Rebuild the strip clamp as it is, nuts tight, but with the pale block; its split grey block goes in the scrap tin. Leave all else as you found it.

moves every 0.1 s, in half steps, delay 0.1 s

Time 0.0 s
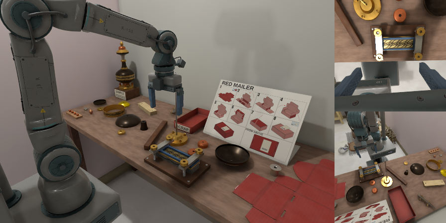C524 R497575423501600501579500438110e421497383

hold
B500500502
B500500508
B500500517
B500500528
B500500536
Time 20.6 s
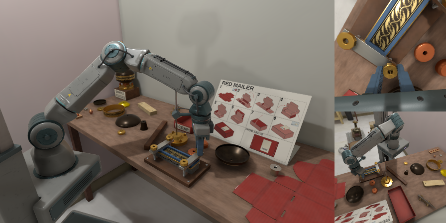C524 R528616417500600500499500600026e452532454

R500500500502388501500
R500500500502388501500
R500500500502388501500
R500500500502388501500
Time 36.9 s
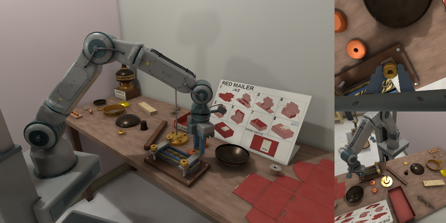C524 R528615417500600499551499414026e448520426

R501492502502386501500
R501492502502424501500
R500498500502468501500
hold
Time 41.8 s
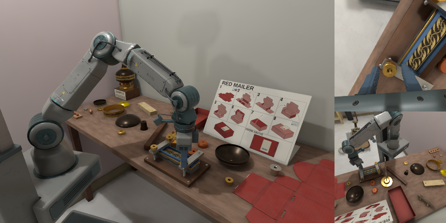C524 R513614400500600500510500600042e447524448

hold
hold
R500500500500500500460
R500500500500500500460
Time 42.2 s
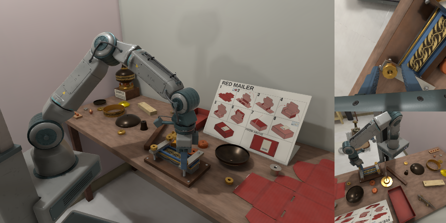C524 R513616400500600500510500599042e447524448

R500500500500500500460
hold
R499500502500474500500
R499500502500430500500
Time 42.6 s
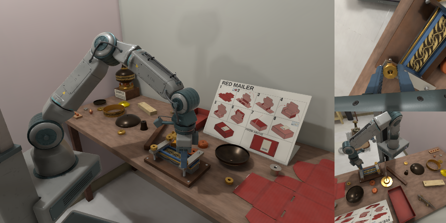C524 R513616399500600500510500599026e447524448

R499500502502396501500
R499500502502382501500
R499500502502378501500
R499500502502378501500
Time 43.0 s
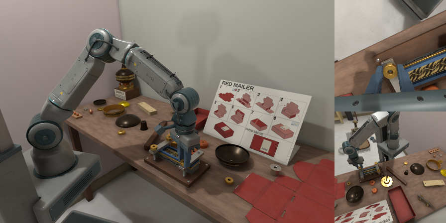C524 R513616399500600499443501582026e445521442

R499500502502380501500
R499500502502380501500
R499500502504380501500
R499500502503380503500
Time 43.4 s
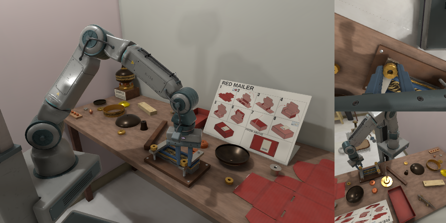C524 R513616399501600499403501524026e442517435

R499500502501380502500
R499500502503380503500
R499500502501382502500
R499500502501382502500
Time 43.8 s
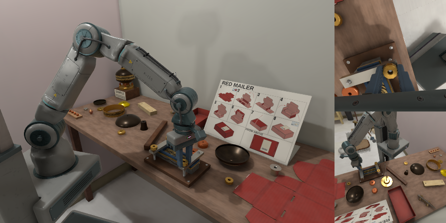C524 R513616399501600500424500436026e441515428

R499500502501380502500
R499500502501380502500
R499500502501380502500
R499500502501382502500e493498465
